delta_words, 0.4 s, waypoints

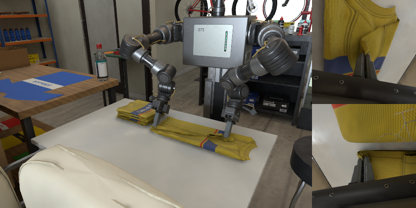R -17 530 1043, -31 85 -43, 48 53 70, 3. L 307 523 907, -31 85 -43, -49 -53 -69, 3. Base. Camera 560, -1 37 93, 100 3 0

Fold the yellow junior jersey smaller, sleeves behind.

R right 3 up 2 away 6 tipaway 0 open 22 L right 4 up 2 away 6 tipaway 0 open 22 B500500500
